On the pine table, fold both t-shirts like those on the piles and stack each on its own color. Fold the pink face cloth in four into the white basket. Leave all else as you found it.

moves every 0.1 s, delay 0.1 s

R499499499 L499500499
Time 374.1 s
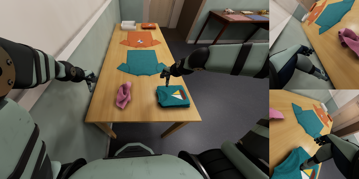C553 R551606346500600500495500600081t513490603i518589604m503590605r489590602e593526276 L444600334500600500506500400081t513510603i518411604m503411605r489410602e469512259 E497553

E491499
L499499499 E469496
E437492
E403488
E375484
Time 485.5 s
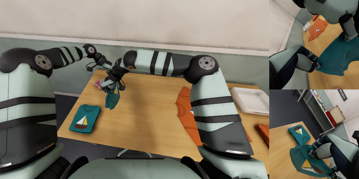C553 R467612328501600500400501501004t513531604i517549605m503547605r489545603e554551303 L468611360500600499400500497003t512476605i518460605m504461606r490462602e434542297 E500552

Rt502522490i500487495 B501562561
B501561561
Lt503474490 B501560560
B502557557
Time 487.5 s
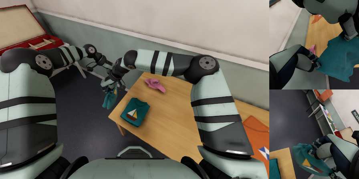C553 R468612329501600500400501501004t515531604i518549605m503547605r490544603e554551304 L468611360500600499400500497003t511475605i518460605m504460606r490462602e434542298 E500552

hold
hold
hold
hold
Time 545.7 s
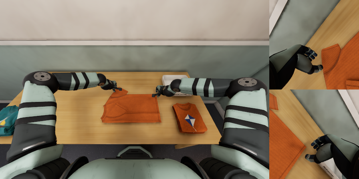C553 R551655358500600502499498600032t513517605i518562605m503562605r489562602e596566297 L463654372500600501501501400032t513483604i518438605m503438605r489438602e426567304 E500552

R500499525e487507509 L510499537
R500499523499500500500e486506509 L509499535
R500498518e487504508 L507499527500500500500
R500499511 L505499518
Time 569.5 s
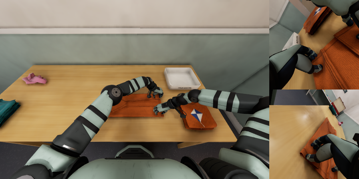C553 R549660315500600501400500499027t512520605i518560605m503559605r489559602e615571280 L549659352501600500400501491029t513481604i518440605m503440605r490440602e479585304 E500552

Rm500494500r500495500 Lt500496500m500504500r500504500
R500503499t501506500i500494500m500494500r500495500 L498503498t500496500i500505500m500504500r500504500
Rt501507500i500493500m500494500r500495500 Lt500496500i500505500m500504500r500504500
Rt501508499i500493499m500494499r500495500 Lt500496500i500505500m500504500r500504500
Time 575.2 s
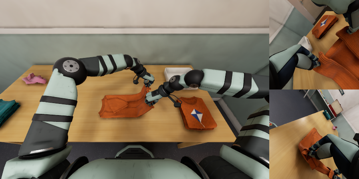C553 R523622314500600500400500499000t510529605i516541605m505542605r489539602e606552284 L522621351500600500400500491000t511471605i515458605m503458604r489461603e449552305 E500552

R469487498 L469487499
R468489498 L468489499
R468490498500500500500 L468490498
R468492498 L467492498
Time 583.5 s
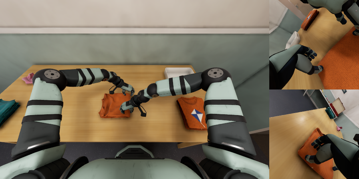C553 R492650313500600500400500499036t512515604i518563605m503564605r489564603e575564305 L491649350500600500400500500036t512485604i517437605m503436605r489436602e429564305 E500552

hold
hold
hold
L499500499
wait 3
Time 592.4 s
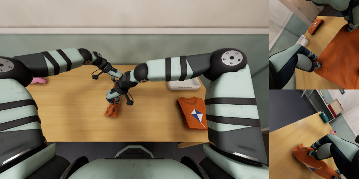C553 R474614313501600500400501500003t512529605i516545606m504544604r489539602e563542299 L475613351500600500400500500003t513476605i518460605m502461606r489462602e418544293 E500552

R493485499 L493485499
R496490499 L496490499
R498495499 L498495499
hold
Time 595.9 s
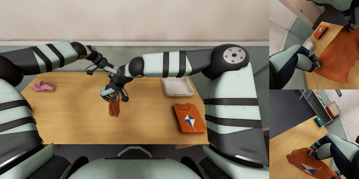C553 R471609313501600500400501500003t512529605i516545606m504544604r489539602e561541299 L472608350500600500400500500003t513476605i518460605m502461606r489462602e418542291 E500552

hold
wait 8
B499497501
B497491503
B494482506
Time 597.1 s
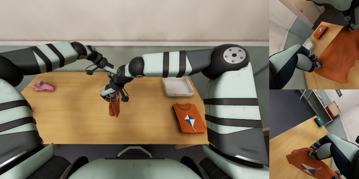C553 R472610313501600500400501500003t512529605i516545606m504544604r489539602e562540298 L473609350501600500400501499003t513476605i518460605m502461606r489462602e419542291 E500552

B491472509
B489463512
B487456515
B485450516
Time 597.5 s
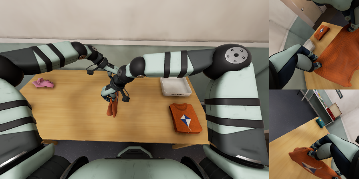C553 R472609313500600500400500500003t512529605i516545606m504544604r489539602e563540298 L473608350500600500400500500003t513476605i518460605m502461606r489462602e419542291 E500552

B482443518
B481439520
B480434522
B479431523
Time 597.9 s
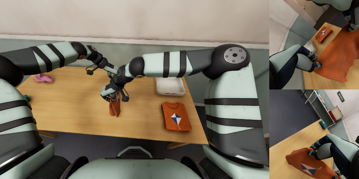C553 R472609313501600500400501500003t512529605i516545606m504544604r489539602e562541298 L473608350500600500400500500003t513476605i518460605m502461606r489462602e419542291 E500552

B479430523
B479430523
B480432522
B480434522
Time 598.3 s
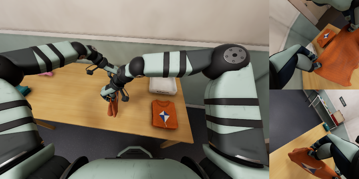C553 R471609313500600500400500500003t512529605i516545606m504544604r489539602e561541299 L472608351500600500400500500003t513476605i518460605m502460606r489462602e417542291 E500552

B481438520
B482442519
B484448517
R500499499 B486454515
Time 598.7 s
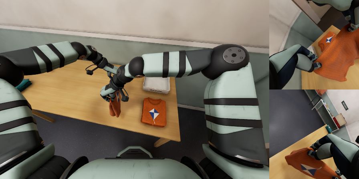C553 R471609313500600500400500500003t513529605i516545606m504544604r489539602e560541299 L472608351500600500400500500003t513476605i518460605m502460606r489462602e417542291 E500552

B488461513
B491470510
B493479507
B496488504
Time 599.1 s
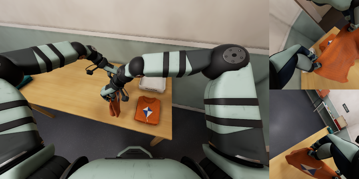C553 R471609314500600500400500500003t513529605i516545606m504544604r489539602e560541299 L472608351500600500400500500003t512476605i518460605m502460606r489462602e417542291 E500552

hold
hold
hold
hold
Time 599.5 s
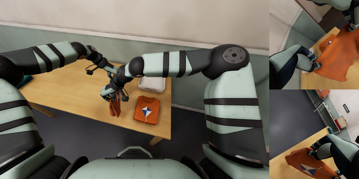C553 R472610313501600500400501500003t513529605i516545606m504544604r489539602e562541298 L473608351500600500400500500003t512476605i518460605m502460606r489462602e418542291 E500552

hold
hold
hold
hold
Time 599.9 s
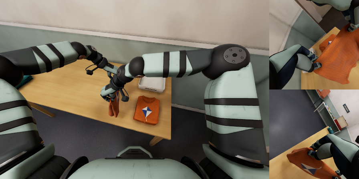C553 R471609313500600500400500500003t513529605i516545606m504544604r489539602e561540299 L472608350500600500400500500003t512476605i518460605m502460606r489462602e418542291 E500552

hold
hold
hold
hold
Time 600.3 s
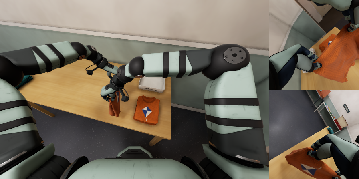C553 R471609313501600500400501500003t513529605i516545606m504544604r489539602e561541298 L472608350500600500400500500003t512476605i518460605m502460606r489462602e418542291 E500552

hold
hold
hold
hold
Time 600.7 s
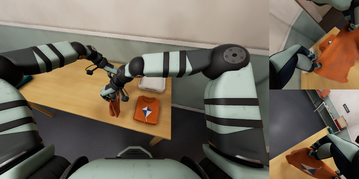C553 R471609313501600500400501500003t513529605i516545606m504544604r489539602e561541299 L472608350500600500400500500003t512476605i518460605m502460606r489462602e418542291 E500552

hold
hold
hold
hold
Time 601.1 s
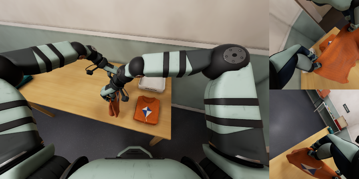C553 R471609313501600500400501500003t513529605i516545606m504544604r489539602e561541299 L472608350500600500400500500003t512476605i518460605m502460606r489462602e418542291 E500552

hold
hold
hold
hold
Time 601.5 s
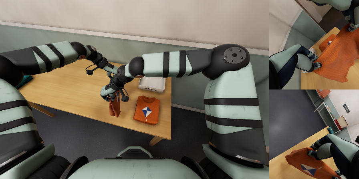C553 R471609313501600500400501500003t513529605i516545606m504544604r489539602e561540299 L472608350500600500400500500003t512476605i518460605m502460606r489462602e418542291 E500552

hold
hold
hold
hold
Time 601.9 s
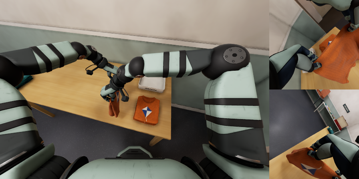C553 R471609313501600500400501500003t513529605i516545606m504544604r489539602e561541299 L472608350500600500400500500003t512476605i518460605m502460606r489462602e418542291 E500552

R505499500500499500500 L502499500500499500500
R510499501500497500500 L504499501500497499500
R517500503500494499500 L507500502500494499500
R522500504500491498500 L509499503501492499500
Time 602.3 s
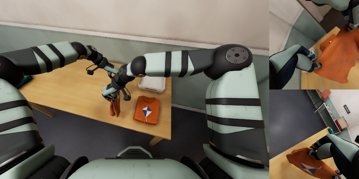C553 R475610314501600500400501496003t513529605i516545606m504544604r489539602e564541298 L474608351501600500400501495003t512476605i518460605m502460606r489462602e418543291 E500552

R525499506501490498500 L510499504501490498500
R526499507501489498500 L511499504501489498500
R525499507500489498500 L511500504500489498500
R525499508500488498500 L510499504500488498500
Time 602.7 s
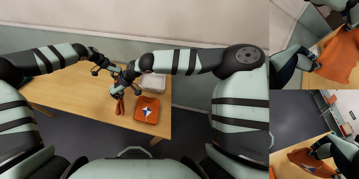C553 R486609318504600501402504478003t514529605i516545606m504544604r489539602e569540297 L478609354504600501402504478003t512476605i518460605m502460606r489462602e417544291 E500552

R525500508501488498500 L510500504501488497500
R525500508501488498500 L511499504502488497500
R525500508501489497500 L511500503501489498500
R526499509501489497500 L511499503501489498500
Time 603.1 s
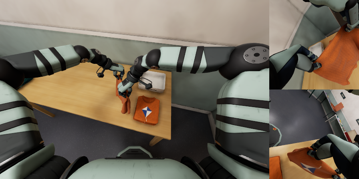C553 R495610321506600503407507464003t514529605i516545606m504544604r489539602e572538295 L482609356507600503407508464003t512476605i518460605m502460606r489462602e416545291 E500552

R526500510501488497500r501497499 L512500503501488498500
R526500511501488498500t501524490 L512500503501488498500
R525500511501489498500 L513500504502489498500
R525500511502489497500m500495498 L513500504502489498500
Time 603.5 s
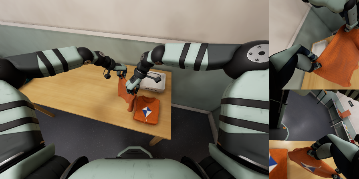C553 R506610326509599505415510449002t515530605i516546606m504543604r490538602e572536294 L487609358509599506414511449003t511476605i518460605m502460607r489462603e417545292 E500552

R525500512502489497500i501484493 L513500503502488497500
R525500512502489497500 L513500503502488497500
R525500512502489497500 L513500503502489498500
R525500513502489497500 L514500503502489498500
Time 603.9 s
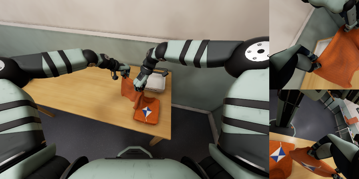C553 R516610332511599510425515436002t515530605i514545606m503543604r490537602e569534293 L492609360511599510425515436003t511476605i518460605m502460607r489462603e419545293 E500552

R525501513502489498500 L514500503502489498500e510504507
R524501514502489498500i503484494 L515500504502489498500
R523500514502489498500 L514501504502490498500
R524500514503489498500t500524490 L515500504503490498500
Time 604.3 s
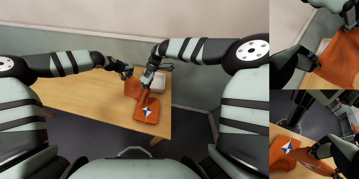C553 R526610338512598514436518425001t515530605i514546606m503543604r490537602e565532292 L498610362513598514436519425003t510476605i518460605m502460607r489462603e423545296 E500552

R524501514503490498500 L515501503503489499500
R523502514503490498500m500495498 L516501503503489499500
R523502515503490498500i503483493 L516501504503490498500
R523501516503490498500 L516501504503490498500
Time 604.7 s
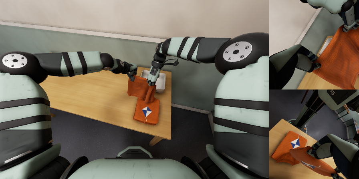C553 R536611345512597520448523417001t516531605i514546606m503543604r490537602e562533293 L504610365512597520448523418003t510476605i518460605m502460607r489462603e431545298 E500552

R523501516503490498500 L516501504503490498500
R522501516503490498500 L516501504503490499500
R522501516503490498500m501495498 L516501505503490499500
R522502516503490498500 L517501505503490499500
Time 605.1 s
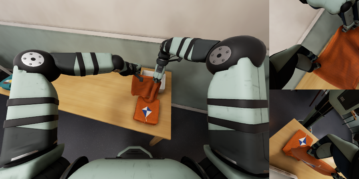C553 R545612353511596525462527412001t517531605i515546606m503542604r490537602e559535295 L511611367511596525461528412003t510476605i518460605m502460607r489461603e441545300 E500552

R522502516503491499500 L517501505503490499500
R522502517504491499500t499524489 L517501505503491499500
R520501516504492499500 L517502505503492499500
R518501514503492499500e505517510 L515501504503492499500
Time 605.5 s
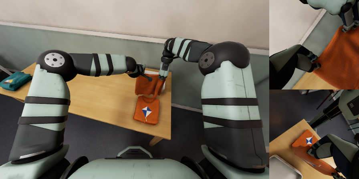C553 R555613361508595531475532409000t517531605i515546606m503542604r490537602e558540298 L519612371508595531475532409003t509476605i518460605m502460607r489461603e452546302 E500552

R513500510502494499500 L511501503503494499500
R510500506502496499500 L507500502502496500500
L503500500501498500500
hold
